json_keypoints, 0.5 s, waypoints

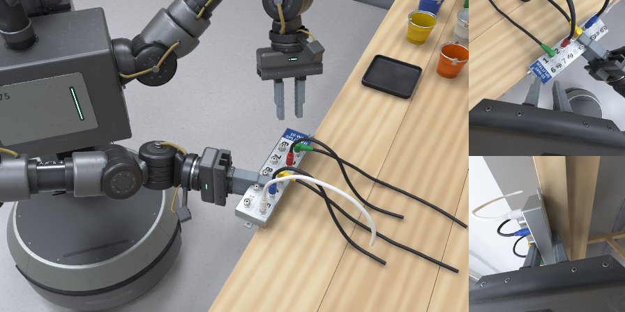R 494 395 811, 51 86 0, 0 0 -100, 22. L 378 476 871, 39 -5 -92, -10 -99 1, 24. Camera 966 197 1497, -62 18 -76, 28 96 0
{"right": {"points": [432.3, 292.3, 811.2, 493.7, 395.5, 831.9, 493.6, 395.5, 790.1]}, "left": {"points": [330.3, 482.6, 981.3, 375.2, 454.5, 871.4, 379.8, 498.4, 870.9]}}

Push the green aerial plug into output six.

{"right": {"points": [432.3, 291.9, 810.2, 493.7, 395.1, 819.0, 493.5, 394.9, 798.7]}, "left": {"points": [379.5, 440.2, 983.4, 429.9, 441.2, 872.3, 409.1, 480.2, 871.9]}}
